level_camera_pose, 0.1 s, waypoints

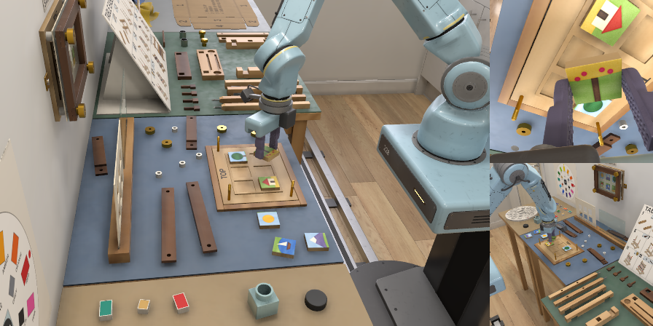R 92 563 899, 1 100 -5, -62 -4 -78, 39. Base. Camera 640, 3 56 83, 100 -6 0
R523641475501600495438496422039 B500500500

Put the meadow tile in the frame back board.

R519641485504600495485496401034
